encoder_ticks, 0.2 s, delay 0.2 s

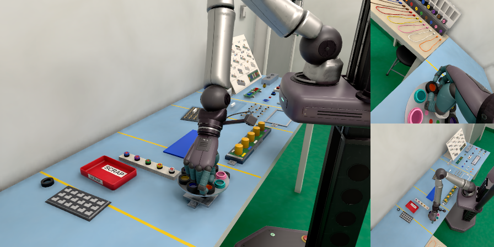R joints -9 56 30 116 -42 -13 -13, 343 330 54, -4 5 -100, 19 98 4, 17, tips 17 25 104, 18 71 106, 6 45 62, -10 43 56, -22 42 51. Torso joints 757. Base. Camera 277 955 517, 18 -90 -41, -98 -19 0
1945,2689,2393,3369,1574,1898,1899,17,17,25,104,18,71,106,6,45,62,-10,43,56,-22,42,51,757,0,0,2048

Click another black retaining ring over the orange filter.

1964,2682,2419,3371,1558,1928,1905,3,20,53,92,23,40,90,6,45,62,-10,43,56,-22,42,51,755,0,0,2048
